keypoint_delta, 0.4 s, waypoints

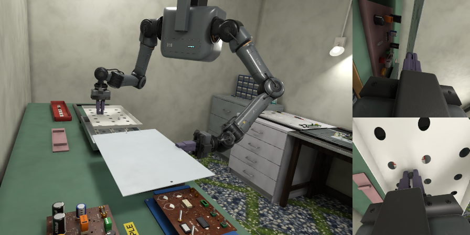R -387 325 1248, -1 100 0, 88 1 47, 11. L 46 312 807, -88 0 -47, 0 -100 0, 1. Base. Camera 414, 3 24 97, 99 -11 0

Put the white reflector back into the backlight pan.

R536500423512500504492500494 L500500500499502500499493499 B500500500
